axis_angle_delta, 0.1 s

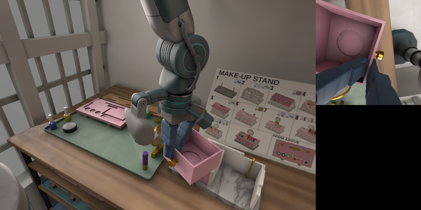R 423 -210 162, 0 1 -100, -91 40 0, 3. Base. Camera 117 -345 483, 75 44 -49, 52 -85 4

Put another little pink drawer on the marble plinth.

position: 2.7 -6.6 -0.1; rotation: -0.08 -0.02 1.00 10.1; gripper: 0.0
base: 0.0 0.0 0.0
